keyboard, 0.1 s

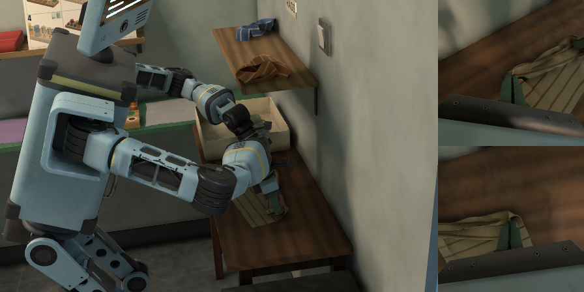R 98 963 1478, 26 97 3, 14 0 -99, 2. L 96 956 1688, 48 80 -36, -63 3 -77, 2. Base. Camera 994, -3 45 89, 100 8 0

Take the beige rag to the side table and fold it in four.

R> d1 f1 z25 L> d1 s1 z25
